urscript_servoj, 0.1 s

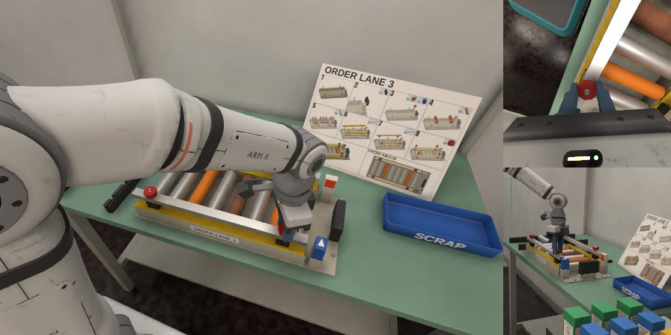R joints 29 3 121 0 55 -152, 398 -190 105, 0 0 -100, 84 54 0, 29. Torso joints 387. Base. Camera 68 -235 616, 66 25 -71, 36 -93 1
servoj([0.5137, 0.0606, 2.1159, 0.0017, 0.9641, -2.6586])
rq_move(189)
set_torso([0.387])
set_base([0.000, 0.000, 0.0000])

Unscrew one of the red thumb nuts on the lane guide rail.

servoj([0.5145, 0.0611, 2.1157, 0.0026, 0.9643, -2.8970])
rq_move(253)
set_base([0.000, 0.000, -0.0001])
